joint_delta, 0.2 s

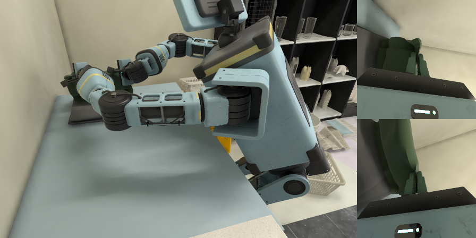R joints 128 3 -100 86 26 -110 21, 654 -49 188, 82 -51 -26, 17 -22 96, 7. L joints 118 23 -85 69 -139 23 -52, 807 59 191, 84 -47 -25, 16 -24 96, 7. Torso joints 327. Base. Camera 28 871 573, 28 -81 -52, -95 -32 0

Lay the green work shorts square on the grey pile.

R491493500499497495508497 L489512505514486500504498 B500500500
